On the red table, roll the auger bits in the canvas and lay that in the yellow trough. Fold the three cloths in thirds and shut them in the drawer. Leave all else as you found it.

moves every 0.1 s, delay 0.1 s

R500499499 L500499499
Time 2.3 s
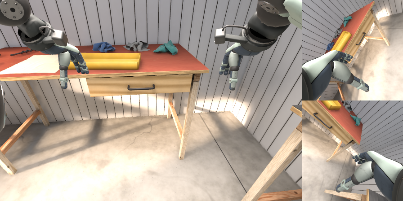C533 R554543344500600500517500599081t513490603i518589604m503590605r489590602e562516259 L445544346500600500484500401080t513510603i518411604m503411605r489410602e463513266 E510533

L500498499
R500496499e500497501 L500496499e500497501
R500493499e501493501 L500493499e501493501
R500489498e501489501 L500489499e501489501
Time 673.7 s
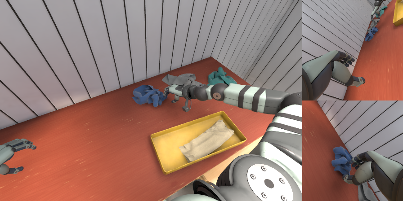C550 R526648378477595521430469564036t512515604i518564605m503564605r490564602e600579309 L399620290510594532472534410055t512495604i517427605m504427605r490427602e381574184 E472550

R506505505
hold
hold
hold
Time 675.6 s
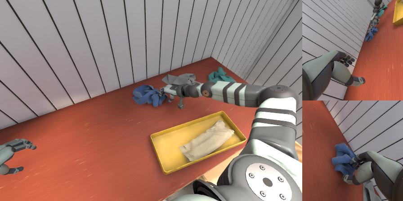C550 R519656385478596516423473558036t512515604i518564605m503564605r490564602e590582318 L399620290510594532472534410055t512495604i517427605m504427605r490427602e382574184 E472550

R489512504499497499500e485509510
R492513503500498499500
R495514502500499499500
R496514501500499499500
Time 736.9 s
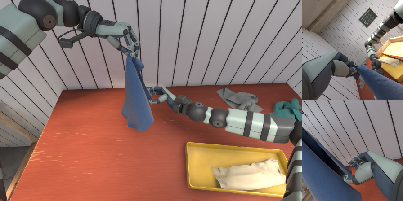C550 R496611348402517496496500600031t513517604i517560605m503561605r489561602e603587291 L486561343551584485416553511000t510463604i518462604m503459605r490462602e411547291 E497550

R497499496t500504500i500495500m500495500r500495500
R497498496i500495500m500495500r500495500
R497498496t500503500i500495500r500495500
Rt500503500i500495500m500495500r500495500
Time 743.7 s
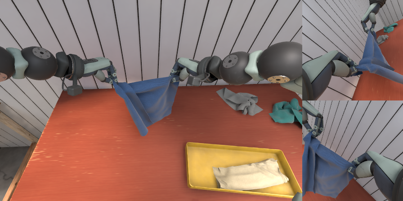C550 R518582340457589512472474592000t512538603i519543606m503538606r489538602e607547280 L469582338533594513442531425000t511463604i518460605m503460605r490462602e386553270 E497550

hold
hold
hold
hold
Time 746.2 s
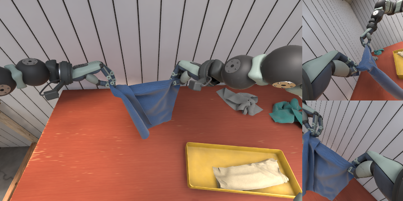C550 R518582336457590512472475592000t512538603i519543606m503538606r489538602e608547279 L468582334566575496435555448000t510463604i518461604m503460605r490462602e381567266 E497550

R501499495 L499500495500512487500i496522486
R501499495 L498501495501512487500
R501499494 L498501495501512487500
R501499494 L499501496500511488500
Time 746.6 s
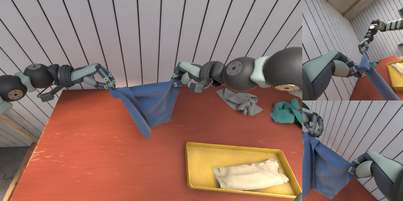C550 R518582334457590511472475592000t512538603i519543606m503538606r489538602e608546278 L468582332577562484438567459000t510463604i518462604m503460605r490462602e382573268 E497550

R501499495 L499501496500510489500
R501499496 L500500497500508492500
R501500496 L500500497500506494500
hold
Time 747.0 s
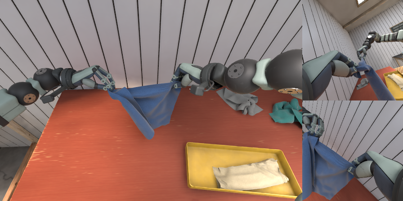C550 R519582332457590512472475592000t512538603i519543606m503538606r489538602e609546277 L468582331582550474443576467000t510463604i518462604m503460605r490462602e384578272 E497550

hold
hold
hold
R500499499
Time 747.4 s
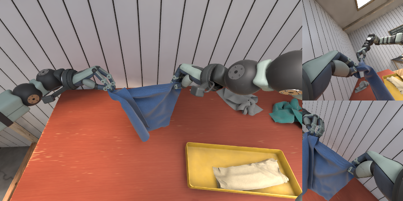C550 R519582332457590512472475592000t512538603i519543606m503538606r489538602e609546277 L468582331583549473444576468000t510463604i518462604m503460605r490462602e384578272 E497550

hold
hold
hold
hold
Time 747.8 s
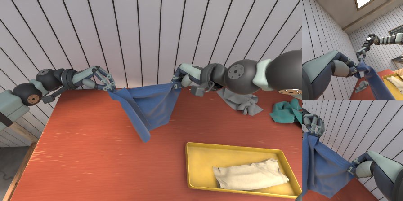C550 R518582332457590511472475592000t512538603i519543606m503538606r489538602e609546277 L468582331583549473444576468000t510463604i518462604m503460605r490462602e384578272 E497550

hold
hold
L500499499500501500500
hold
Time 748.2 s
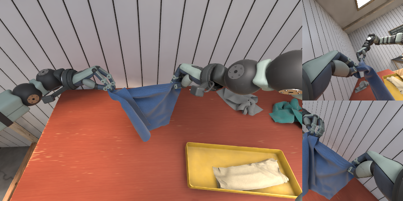C550 R518582332457590511471475592000t512538603i519543606m503538606r489538602e609546277 L468582331583549473444576468000t510463604i518462604m503460605r490462602e384578272 E497550

hold
hold
L500499498
hold
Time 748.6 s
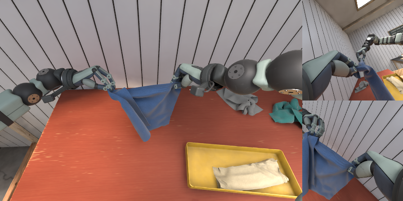C550 R518582332457590511471475592000t512538603i519543606m503538606r489538602e609546277 L468582331582549472444576468000t510463604i518462604m503460605r490462602e384578272 E497550

hold
hold
hold
hold
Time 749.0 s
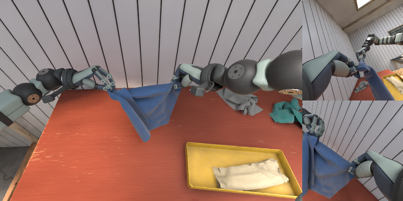C550 R518582332457590511471475592000t512538603i519543606m503538606r489538602e609546277 L468582331582549472444576468000t510463604i518462604m503460605r490462602e384578272 E497550

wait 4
R501500500 L500500500504500500500
R500500502 L500500501508500500500
R500501504 L500500503512499500500
R500502505 L500501504514499500500e501501503
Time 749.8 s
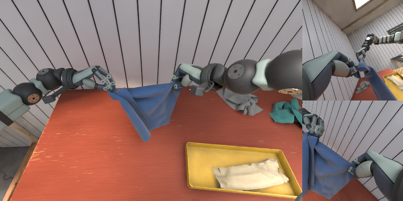C550 R518582333457590511471475592000t512538603i519543606m503538606r489538602e608546278 L468582331582552476444578473000t510463604i518462604m503460605r490462602e384577272 E497550

R501502505501500500500 L500501504516499501500
R501501505 L500501504517499501500
R500501505 L500501503517499501500
R500502505 L500501503516499501500
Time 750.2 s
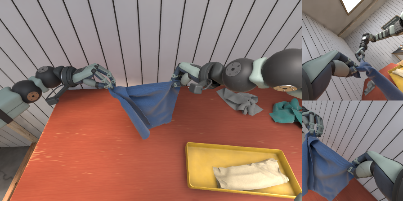C550 R518583336457590512471474592000t512538603i519543606m503538606r489538602e608547279 L468583334582556490443582491000t510462603i518462604m503459605r490462602e384576273 E497550

R500502506 L500501504516499501500
R500501506 L500501504517498501500
R500501505 L500502504517498501500
R500501505 L500501504517499501500
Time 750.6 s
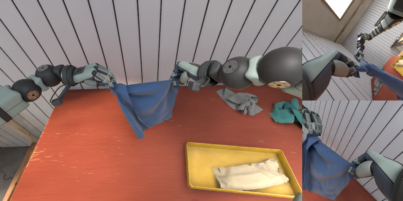C550 R518583339457590512471474592000t512538603i519543606m503538606r489538602e607548280 L468584337581558506442581509000t510461603i518462604m502459605r490462602e384574273 E497550

R500502505e498505506 L501502504516499501500t509466477
R500502505 L500501504516499501500
R501502505 L500502504516498501500
R500501505 L500502504517498501500
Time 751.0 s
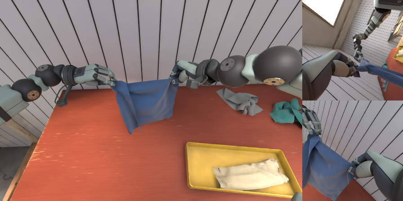C550 R518585341457590512471474592000t512538603i519543606m503538606r489538602e607549282 L467585339580556520440576526000t510460603i518462604m502458605r490462602e385573273 E497550

R500501505 L500502503517499501500
R500501505 L500502504517499501500
R500502506 L500502504517499501500
R500502506 L500502504516498501500e500502501
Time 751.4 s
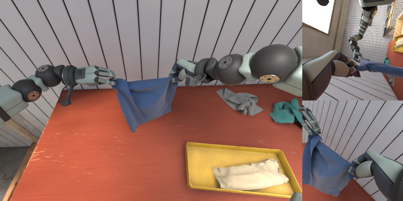C550 R518585344457590512471474592000t512538603i519543606m503538606r489538602e606549283 L467586342579551535439567542000t509460602i518461604m502457606r490462602e385571274 E497550

R501502505 L500502504515499501500
R500501503 L500502503513499501500
R500500502 L501501502511499500500
R500500502 L501500501508499500500
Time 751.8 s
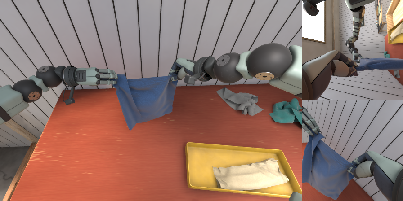C550 R518586346457590512471474592000t512538603i519543606m503538606r489538602e605550284 L467586344578544546437556554000t509459602i518461604m502457606r490462602e385571273 E497550

L500500500
hold
hold
hold
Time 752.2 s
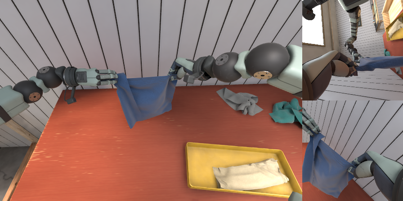C550 R518586347457590512471474592000t512538603i519543606m503538606r489538602e605550284 L467587345577541548437553556000t509459602i518461604m502457606r490462602e385571274 E497550

L500500498501500500500
hold
hold
L501499499
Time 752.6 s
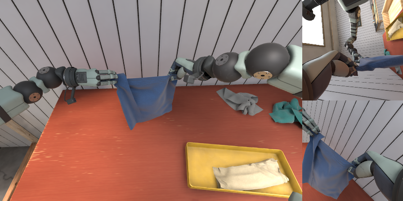C550 R518586347457590512471474592000t512538603i519543606m503538606r489538602e605550284 L467587345577541549437553556000t509459602i518461604m502457606r490462602e385571273 E497550

hold
hold
hold
hold
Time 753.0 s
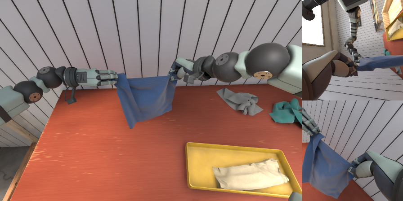C550 R518586347457590512471474592000t512538603i519543606m503538606r489538602e605550284 L467587345577541549437553556000t509459602i518461604m502457606r490462602e385571274 E497550

hold
hold
R499502493 L498502493499499501500
R497506487499499499500 L496505487497499501500
R494509481498499499500 L494508479495498501500
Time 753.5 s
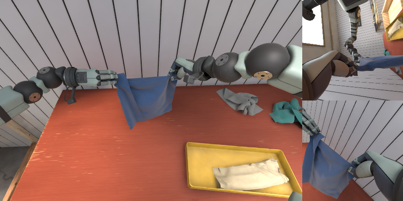C550 R517587346457590512471474592000t512538603i519543606m503538606r489538602e605550283 L467588343577542549436553555000t509459602i518461604m502457606r490462602e383571271 E497550

R492511477497500499500 L493510475495497501500
R492513474497500499500 L492511474494497502500
R492513474497500499500 L492511474494497502500
R492514475497500499500 L492512474494497502500
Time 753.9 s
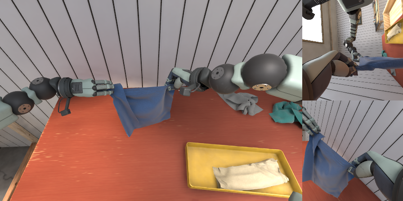C550 R514592337459591508470478593000t512538603i519543606m503538606r489538602e605549284 L464592334574547548433556548000t509459602i518461604m502457606r490462602e379572262 E497550

R492514476497500499500 L492512475494497502500
R492514476496500499500 L492513475493497502500
R492515477496500499500e493501508 L492514477493497502500
R493519482497500499500 L493519484493497503500
